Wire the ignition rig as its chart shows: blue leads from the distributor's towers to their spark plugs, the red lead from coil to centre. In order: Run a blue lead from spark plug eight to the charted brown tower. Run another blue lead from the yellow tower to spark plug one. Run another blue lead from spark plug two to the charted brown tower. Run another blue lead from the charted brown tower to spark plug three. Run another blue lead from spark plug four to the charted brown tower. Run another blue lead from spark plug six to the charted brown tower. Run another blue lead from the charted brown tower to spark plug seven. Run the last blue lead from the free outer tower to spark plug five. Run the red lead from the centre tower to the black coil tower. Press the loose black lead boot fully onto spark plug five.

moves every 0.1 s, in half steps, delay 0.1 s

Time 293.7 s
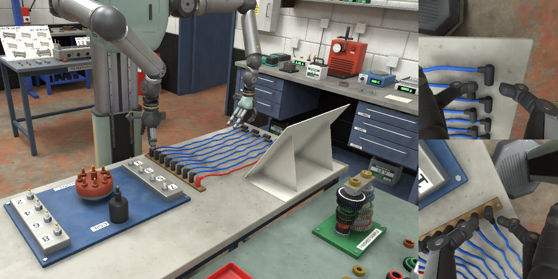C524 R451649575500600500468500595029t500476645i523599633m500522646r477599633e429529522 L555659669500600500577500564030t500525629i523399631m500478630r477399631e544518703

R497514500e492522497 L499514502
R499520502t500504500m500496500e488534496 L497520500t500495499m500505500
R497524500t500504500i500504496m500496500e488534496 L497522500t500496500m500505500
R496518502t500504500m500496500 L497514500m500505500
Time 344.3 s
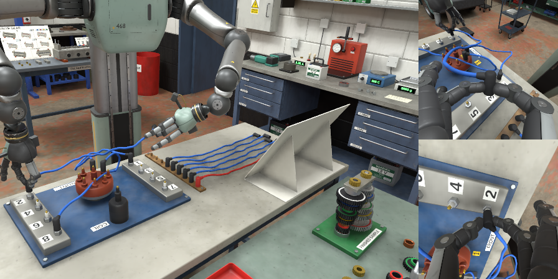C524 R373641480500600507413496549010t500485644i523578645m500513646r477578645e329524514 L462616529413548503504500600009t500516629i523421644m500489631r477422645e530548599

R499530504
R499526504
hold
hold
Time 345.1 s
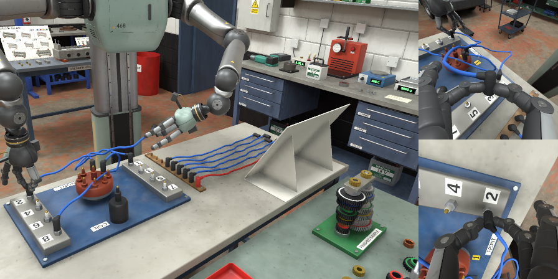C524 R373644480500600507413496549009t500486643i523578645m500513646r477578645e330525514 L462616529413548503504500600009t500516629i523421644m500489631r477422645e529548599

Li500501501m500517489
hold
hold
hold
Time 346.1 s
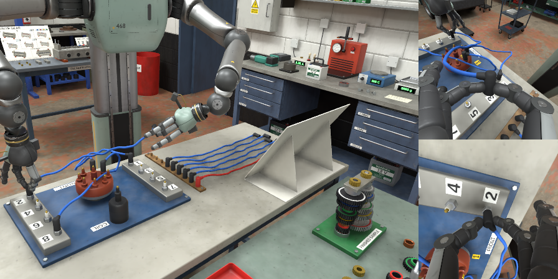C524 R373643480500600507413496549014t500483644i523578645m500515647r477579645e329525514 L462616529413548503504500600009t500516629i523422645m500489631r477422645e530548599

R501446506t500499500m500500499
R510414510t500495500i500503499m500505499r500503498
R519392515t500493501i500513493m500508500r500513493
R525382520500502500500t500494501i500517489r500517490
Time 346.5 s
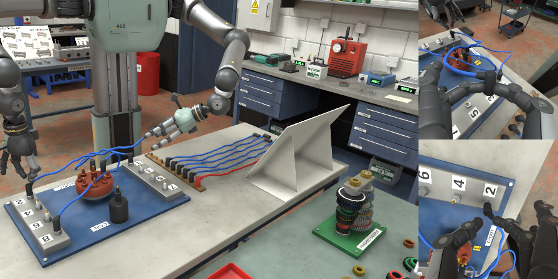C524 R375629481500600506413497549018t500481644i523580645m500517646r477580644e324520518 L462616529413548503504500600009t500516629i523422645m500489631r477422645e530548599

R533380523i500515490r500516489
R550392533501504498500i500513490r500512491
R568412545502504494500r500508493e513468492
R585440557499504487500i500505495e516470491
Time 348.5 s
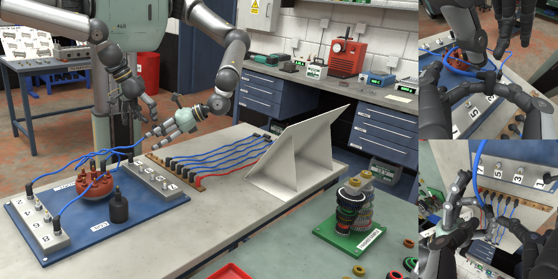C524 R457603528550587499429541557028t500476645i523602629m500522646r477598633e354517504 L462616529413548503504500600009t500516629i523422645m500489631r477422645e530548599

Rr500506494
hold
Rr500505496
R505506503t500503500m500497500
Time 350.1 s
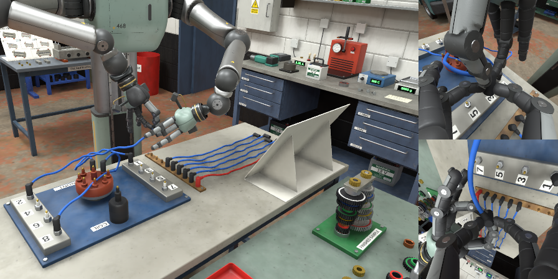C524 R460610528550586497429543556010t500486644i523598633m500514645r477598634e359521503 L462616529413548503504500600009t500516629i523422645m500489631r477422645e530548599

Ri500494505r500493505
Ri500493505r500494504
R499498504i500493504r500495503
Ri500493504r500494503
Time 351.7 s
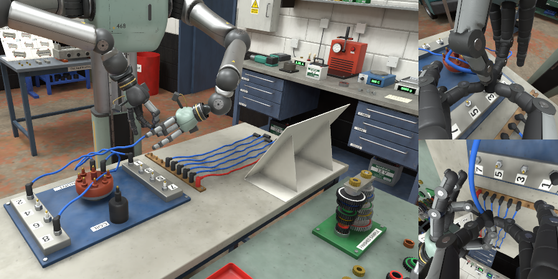C524 R459609529550587498430542558010t500487644i523579645m500514645r477584643e359521503 L464615529413548503504500600016t500519629i523422645m500486631r477422645e530548599

R471486489525546506500 L574476530491506481500t500506500i500486492r500483490
R468494487533562508500r500495502e486488502 L586486555484510464500t500502499i500487491r500488492e559440548
R469496485535570510500r500495502 L582502579477518445500t500499500i500488491r500491493
R473496486535572510500 L569516590473526430500t500498500r500493495
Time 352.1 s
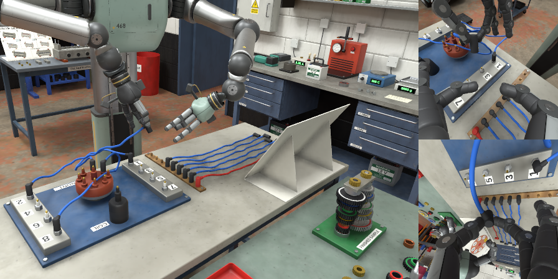C524 R452607525544590497463521590010t500487644i523579645m500514645r477580644e353519504 L483613539428569503513509599031t500526629i523404634m500477630r477404634e542535610

R472500488535572510500 L559524587477532425500i500494495
R471498485532572510500 L555524582481534426500r500497497
R473498483531574512500 L556526583484534428500r500499499
R476500486529574511500 L556526581491532435500i500499499
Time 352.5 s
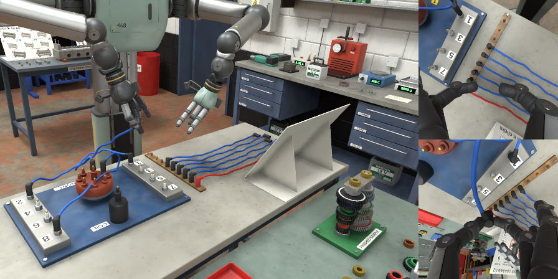C524 R447607522538593498510498600010t500487644i523579645m500514645r477577645e351519505 L496618556470595501540511591030t500525629i523398630m500477630r477399630e548527617

R476500488526574511500e503490500 L546520566496524453500e501474498
R475498487525576513500e506488499 L534514548498514472500e500484497
R475498487524576512500e503494500 L518506527499506487500
R474502489521576512500e504498498 L503502509501502496500e500504500
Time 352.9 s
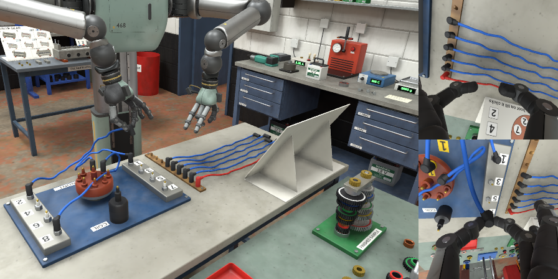C524 R440607519528596498567482571010t500487644i523579645m500514645r477577645e351518505 L506622568500600500555501583030t500525629i523398629m500477630r477398629e550521620

R471502485520578514500e507498497 Le497500493
R468504483519576515500
R457508477513572519500
R446510469510560521500
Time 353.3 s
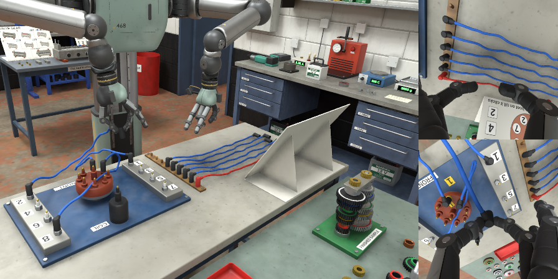C524 R433608514516599498597485521010t500487644i523579645m500514645r477577645e352518505 L506622568500600500555500583030t500525629i523398629m500477630r477398629e549521619

R424522459506534526500e494488501
R406532449502510526500e482484505
R403540447e456496513
R416544456499500504500
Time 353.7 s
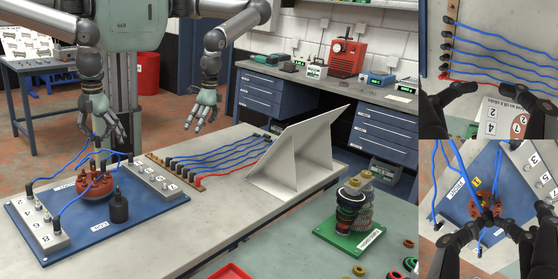C524 R416614505501600500600500505010t500487644i523579645m500514645r477577645e350516505 L506622568500600500555500583030t500525629i523398629m500477630r477398629e549521619

R450546474
R481544492
R500524503
hold
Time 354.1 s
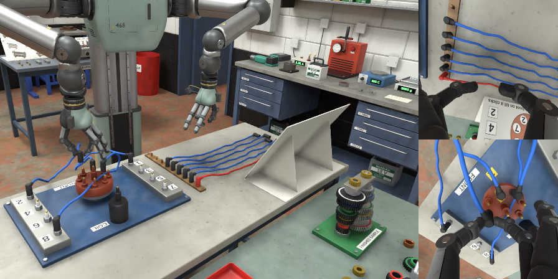C524 R407624500500600500600500505010t500487644i523579645m500514645r477577645e342520508 L505622568500600500555500583030t500525629i523398629m500477630r477398629e549521619

R502498504
hold
hold
hold
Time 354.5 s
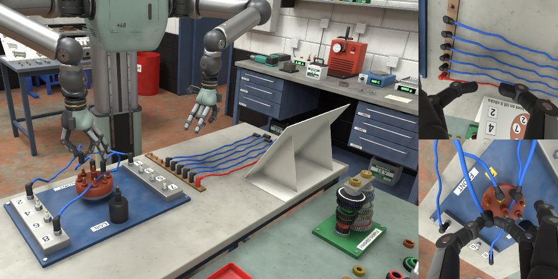C524 R407624500500600499600500505010t500487644i523579645m500514645r477577645e342520508 L506622568500600500555500583030t500525629i523398629m500477630r477398629e549521619

hold
R499514512504500498500
R497528518
R495532514502500497500
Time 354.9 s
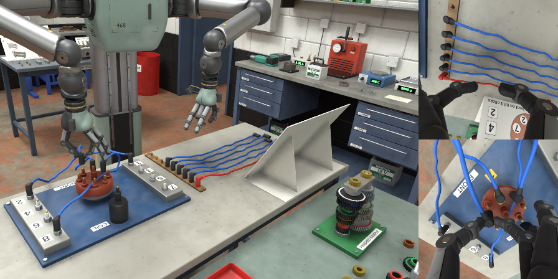C524 R407628502500600501600499505010t500487644i523579645m500514645r477577645e342522508 L506622568500600500555500583030t500525629i523398629m500477630r477398629e549521619

R498530506
R500530503
R500528503
R499528504
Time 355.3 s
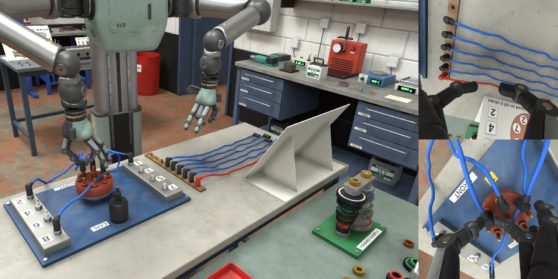C524 R407633502502600502600498505010t500487644i523579645m500514645r477577645e342524508 L505622568500600500555500583030t500525629i523398629m500477630r477398629e549521619

R499530504
R499526502
hold
hold
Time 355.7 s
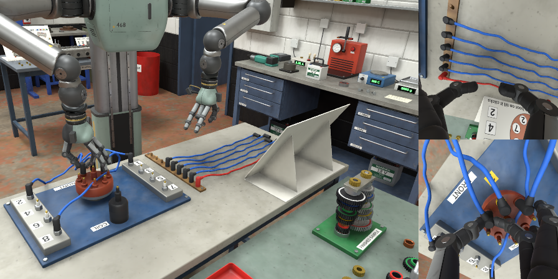C524 R407636502502600501600498505009t500487643i523579645m500514645r477577645e343526508 L505622568500600500555500583030t500525629i523398629m500477630r477398629e549521619

R499516504
R499504504e507498497
R499490504e504490498
R499490504
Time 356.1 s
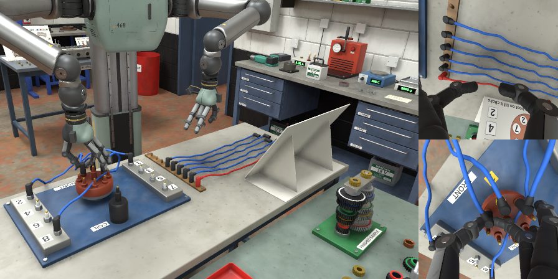C524 R407635502502600502600498505010t500486644i523579645m500514645r477577645e343525508 L506622568500600500555500583030t500525629i523398629m500477630r477398629e549521619

hold
R499492504
hold
Rt500517492m500473487 L503500507
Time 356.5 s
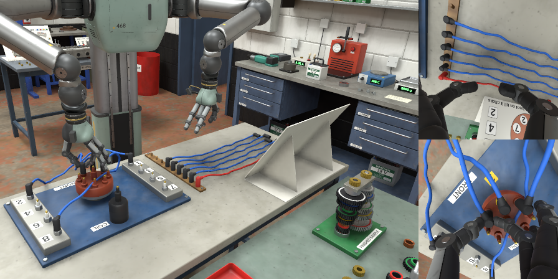C524 R407635502502600502600498505010t500486644i523579645m500514645r477577645e343524508 L506622568500600500555500583030t500525629i523398629m500477630r477398629e549521619

R500496503t500506498m500490497 L517506524
Rt500499500m500499500 L534514546500502500500
R499498504m500500499 L554520569500506500500
R499496504t500499499m500500499 L570526588500508500500
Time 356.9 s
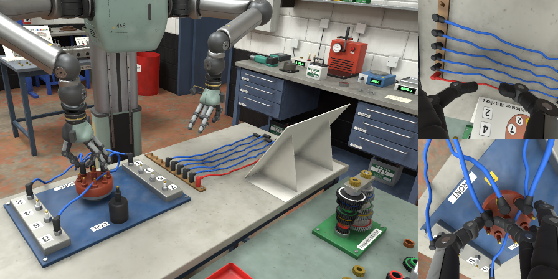C524 R407635502502600502600498505013t500485644i523579645m500516646r477577645e343524508 L513625576500600501557499582030t500525629i523398629m500477630r477398629e553522629

R499472504m500500499 L576530597500510500500
R505444506500496500500t500497500m500502500 L579530599498510499500e518502620
R524430524500480500500t500493500i500508496m500505500r500508496 L578528598498510499500
R550432544499460502500t500493501i500514492r500514492 L578530598500512500500
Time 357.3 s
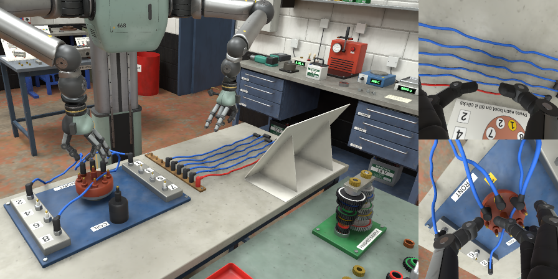C524 R408627503502600502600498508016t500483644i523579645m500517646r477577645e341522508 L528631595500600500562500578030t500525629i523398629m500477630r477398629e557523649

R576460565497442500500t500494501i500514492m500504501r500514492e583478475 L579532599500512500500
R595490581497430500500i500512492r500516490e613488471 L581530598498512499500
R599502586500422500500i500510493m500502501r500512492e625496478 L579530597498510499500
R597504588500418500500r500509493 L577532595501510498500
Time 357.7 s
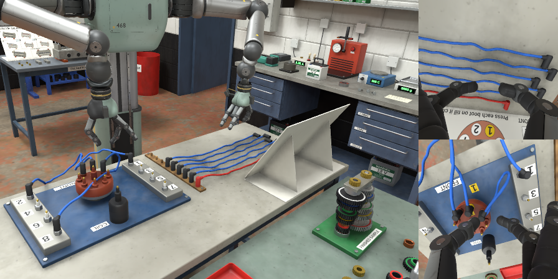C524 R429620520501600501581499559027t500477645i523596635m500522647r477597634e364517503 L547638619500600500569500572030t500525629i523398629m500477630r477398629e554525681

R594504585498418499500t500499500i500506495r500505496 L569538590501508498500
R591504583498416499500 L560544581500506500500
R589508582500420500500i500504496e633502522 L551552567498504499500
R590516580500424500500e632506534 L544558555500502497500
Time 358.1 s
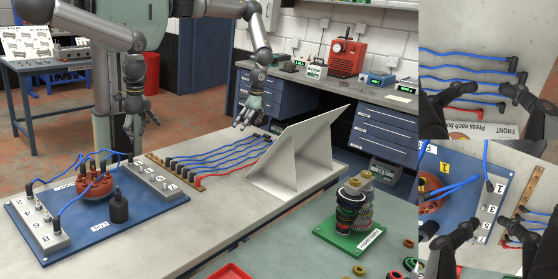C524 R447621536500600500537500593028t500476645i523601631m500522647r477603629e386518503 L560647635499600500573501569030t500525629i523398629m500477630r477398629e550526690

R582538572498432499500e616522540 L533550543e502506494
R568562560501444498500e596538540 L523538530e504508488
R548582543501460498500i500502498 L510520517
R531586532500476497500
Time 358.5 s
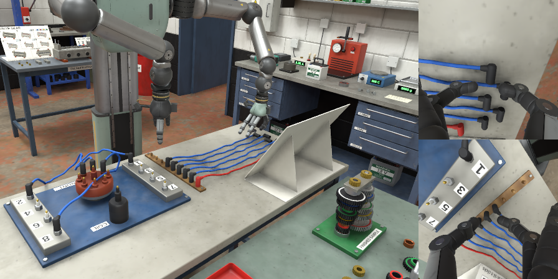C524 R466635552499600500487500599028t500476645i523599633m500522647r477602629e416526513 L568658644500600500573500568030t500525629i523398629m500477630r477398629e550528690

R520574521500488497500
R512556514i500503498
R504528508
R500508503i500504496
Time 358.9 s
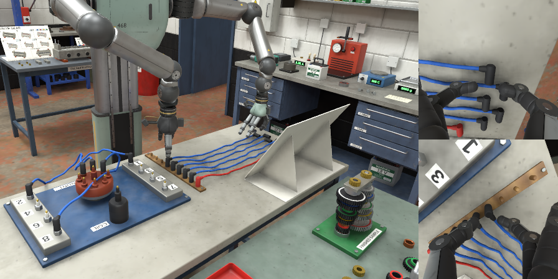C524 R470647555500600500482500598028t500476645i523599632m500522647r477602629e421534517 L567658644500600500573500568030t500525629i523398629m500477630r477398629e550528690

Ri500503497
hold
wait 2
R496498499 L496498499
R495498497 L494498498
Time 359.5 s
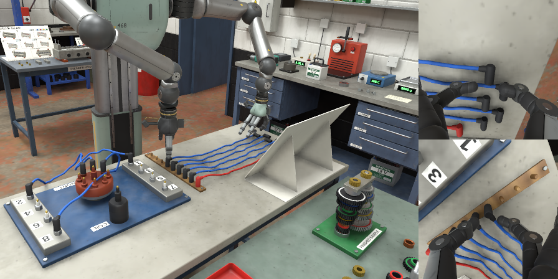C524 R470647555500600500482500598028t500476645i523602629m500522647r477602629e421535518 L568658644500600500573500568030t500525629i523398629m500477630r477398629e550528690

hold
hold
hold
R496512502t500503500m500496500 L500508503500494500500t500497500m500503500
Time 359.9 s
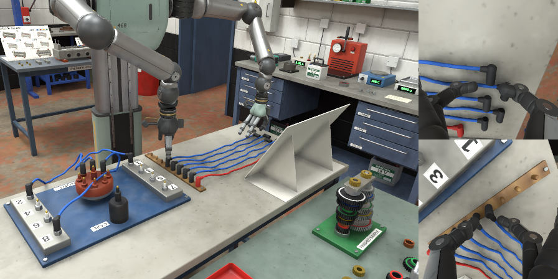C524 R470647555500600500482500598028t500476645i523602629m500522647r477602629e421535517 L567658643500600500573500568030t500525629i523398629m500477630r477398629e550528690

R494524501t500505500m500495500 L503518502500488500500t500495500m500505500
R496526502m500494500 L502524501500486500500
R497524500500498500500t500505500m500494500 L500522500500486500500t500496500m500505500
R497516500t500505500m500494500 L497514500t500497500m500505500
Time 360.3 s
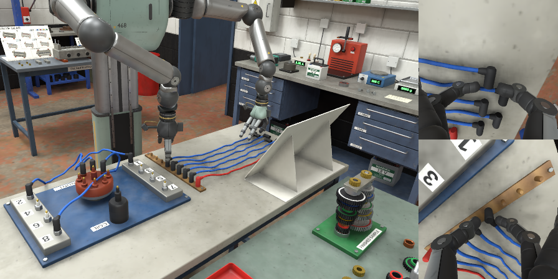C524 R469652555500600500482500598020t500480645i523602629m500517647r477602629e421538518 L568662644500600500567500574021t500521629i523398629m500481630r477398629e551530687

R497508500t500505500m500494500 L497506500500498500500t500497500m500505500e500508497
Rt500505500m500497500 Lt500497500m500505500
Rt500504498i500499501m500491496 Lt500496500m500505500
Rt500513494i500495504m500477488r500497502 Lt500496500m500505500
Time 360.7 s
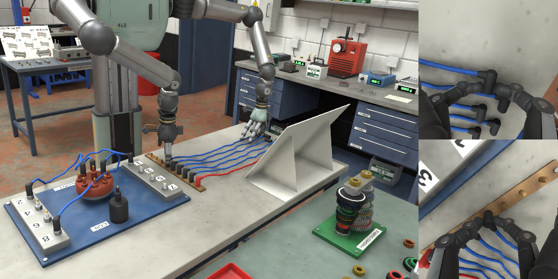C524 R469654555500600500481500598013t500483645i523602629m500515648r477602629e421539519 L568664644500600500565500576014t500518629i523398629m500486630r477398629e551531687

Rt500521489i500494505m500466479r500494505 Lt500496500m500501500
Rt500523488i500494505m500465478r500494505 Lt500498498i500501502m500506497r500501501
Rt500523488i500494505m500465479r500494505 Lt500494495i500504504m500512492r500506505
R497494500i500494505r500494505 L497494500t500492494i500506505m500517489
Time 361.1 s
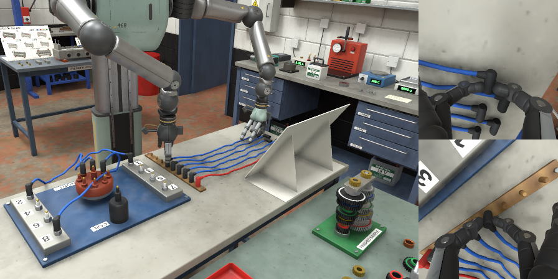C524 R469654555500600500481500598010t500485644i523597633m500512646r477598633e421539519 L568664644500600500565500576010t500516630i523398629m500488631r477398629e551531687

R497480500i500493505r500493505 L497472500t500491494i500506505m500516490r500506505
R497464498t500522489i500493504r500494504 L494444498t500490494i500506505m500517490r500506505
R492448494500502500500i500494504e495464489 L484416489i500506505r500506505
R490436490500504500500i500494504r500496502e489456485 L472394478i500507505r500507505
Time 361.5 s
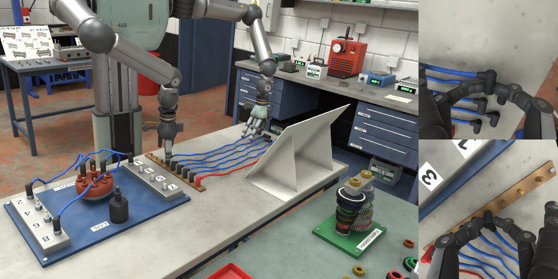C524 R469649555500600500481500598010t500485644i523588640m500513646r477589640e420534517 L567656643500600500565500576010t500516629i523404635m500488631r477405636e549527693

R485428482500506500500i500493504r500496502e484448481 L466384472503496507500
R482424477500506500500i500497502r500495503 L463382469505492513500
R480420469500510500500r500495503 L462382466510488521500i500504503m500517489r500503502
R476424464500512500500i500499500 L464386465511486527500i500505503r500503502
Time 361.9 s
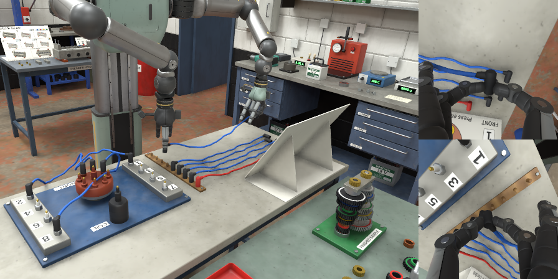C524 R466633551500600500486500599010t500485644i523583643m500513646r477585642e414523512 L560631637494600502562502578010t500516629i523411640m500489631r477411640e547523698

R475450466502510501500i500500499r500498501 L467416467510486524500
R479476471502508501500 L469448471509488519500i500501500
R479486473500508500500i500498501 L469462474507490517500i500501500e520488460
R479488473500508500500i500495502r500499500 L471466475506492516500i500502501
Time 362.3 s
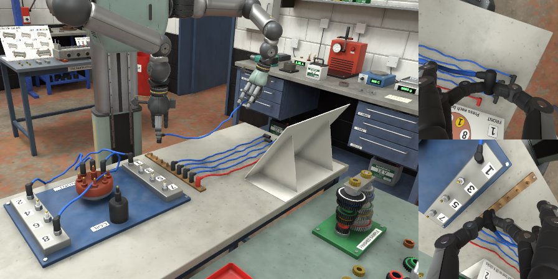C524 R462624543500600501493499600010t500485644i523583643m500513646r477582644e406518508 L554615630478597507554506584010t500516629i523415642m500489631r477414642e550521691

R476488468500508500500 L466464472506490519500i500504502
R466488452500512500500 L446466452511486527500
R457486433500516500500r500498501 L426468428514480536500e525462408
R449488423500518500500 L411480414516476540500t500490495i500502501e525472398
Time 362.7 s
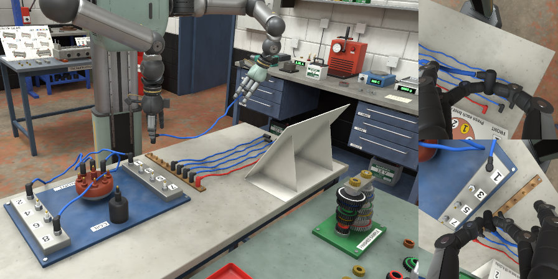C524 R456621534500600500502500600010t500485644i523578645m500513646r477580644e395516505 L544608622461592510544509589010t500516629i523418644m500489631r477414642e555516678

R447490422500518500500 L411488411516476540500e519498403
R449492423500518500500 L406496415515476542500e513516412
R451492427499518502500 L408498419513476541500e508524422
R451492427497518500500 L408498419511478540500
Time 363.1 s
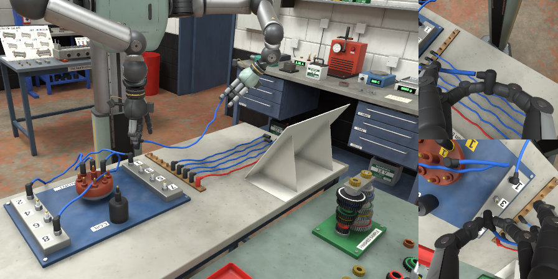C524 R445619517500600501516499599010t500485644i523578645m500512646r477579645e380514502 L524605602434574511524507597009t500516629i523420644m500489631r477414642e557517659

R450494428498516499500 L408500419511478537500
R451494427500512500500e451494500 L411498418510480531500
R452498430500510500500e464494502 L413498422509484526500
R462506442500508500500 L434498441505488518500
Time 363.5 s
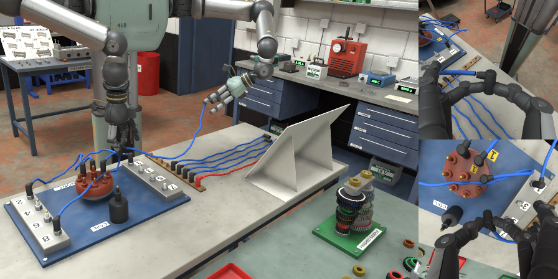C524 R434618500500600500526500597010t500485644i523578645m500512646r477579645e368513503 L504605584417555506509501600009t500516629i523420644m500489631r477414642e557527647

R469514457498506499500 L454498461502492511500
R482522477 L477500481
R493526493
R499518502 L500500503499498502500
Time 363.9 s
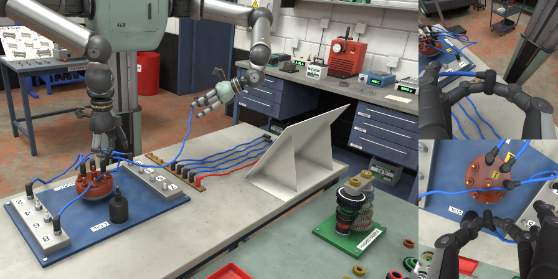C524 R429622492500600500530500595010t500485644i523578645m500512646r477579645e365514503 L495604576413549504505499600009t500516629i523420644m500489631r477414642e556530643

hold
Li500501500m500517488
hold
hold
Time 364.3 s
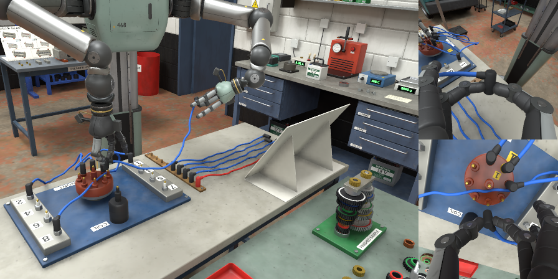C524 R429624492500600500529500596010t500485644i523578645m500512646r477579645e365516502 L496605576412548503504500600009t500516629i523421645m500489631r477414642e556531644

Li500501500
R500498503
L499500504
R500498503
hold
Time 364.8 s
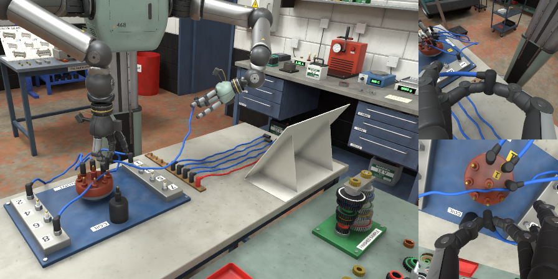C524 R429624492500600500529500596010t500485644i523578645m500512646r477579645e365516502 L496605576412548503504500600009t500516629i523422645m500489631r477414642e556531644

hold
hold
R489512505503500492500
R481528506503500485500
R481534506502500487500
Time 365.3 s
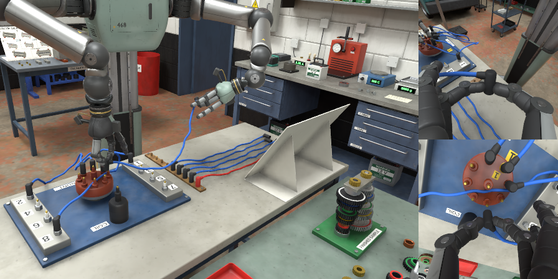C524 R428627493505600501529497596010t500485644i523578645m500512646r477579645e361518503 L496605576412548503504500600009t500516629i523422645m500489631r477414642e556531644

R488532504
R497530500
R500530503
R500530503
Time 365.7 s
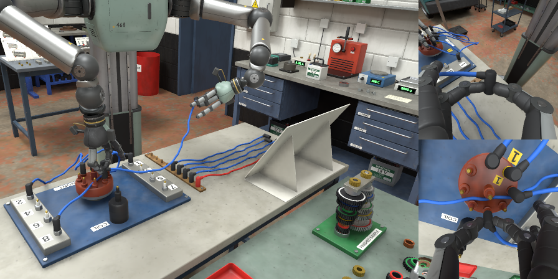C524 R427634493508600502529496596009t500485644i523578645m500513646r477579645e359522503 L496605576413548503504500600009t500516629i523422645m500489631r477414642e556531644

R498530503
R496526502
hold
hold
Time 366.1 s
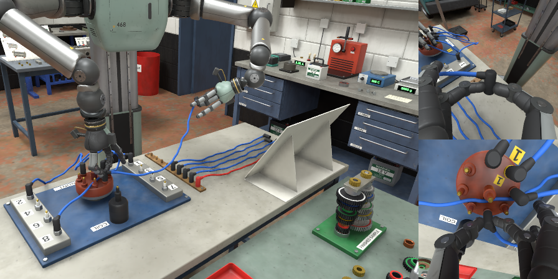C524 R427636493509600501529497596009t500486643i523578645m500513646r477579645e360523503 L495605577413548503504500600009t500516629i523422645m500489631r477414642e556531644

R498516503
R498504503 Lt500491495m500518487
R498490503e503488500
R498490503
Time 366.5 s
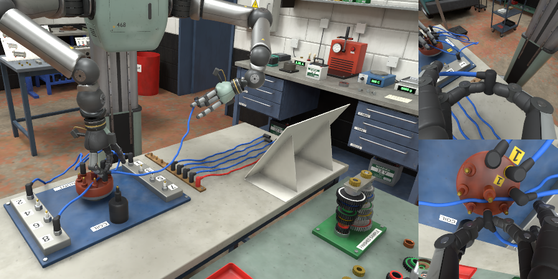C524 R427635493508600502529496596010t500485644i523578645m500513646r477579645e360522503 L496605576412548503504500600009t500516629i523422645m500489631r477414642e556531644

hold
hold
hold
R499492502
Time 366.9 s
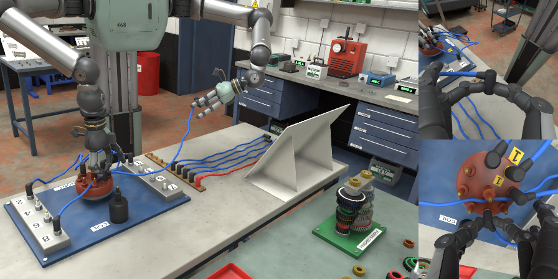C524 R427635493508600502529496596010t500485644i523578645m500512646r477579645e360522503 L496605576413548503504500600009t500516629i523422645m500489631r477414642e556531644

Rt500519491m500471484r500499500
R499494502t500507497m500488495
R499496502t500499500m500499500r500501500
R499498502m500501500r500501500
R499496502t500499500
R498474503m500500499
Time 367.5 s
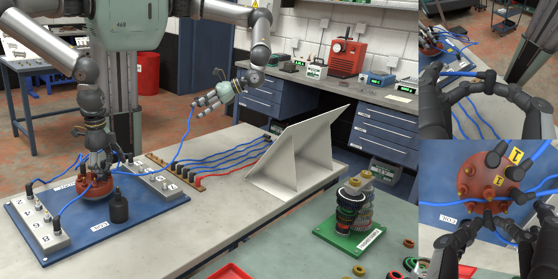C524 R427635493508600501529496596014t500483644i523578645m500515647r477579645e360522503 L496605576413548503504500600009t500516629i523422645m500489631r477414642e556530644

R499444504t500498500m500501499
R505412513500490500500t500493500i500507497m500507500r500506496
R511386522498478499500i500516491m500508500r500513492
R515374528497470500500t500495500i500517491r500514492e495434507
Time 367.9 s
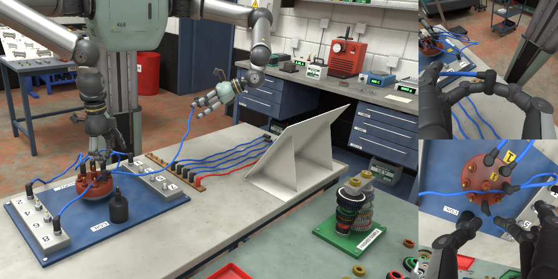C524 R428620495509600502524496597020t500480644i523581644m500518646r477581644e357516504 L496605576412548503504500600009t500516629i523422645m500489631r477414642e556530644

R520374534497462500500i500515490m500503500r500516489e504432508
R532384552497456498500i500511492r500511492e514440508
R547404572496452495500i500507494r500509493e525448506
R558438592494448491500i500505496e536464501
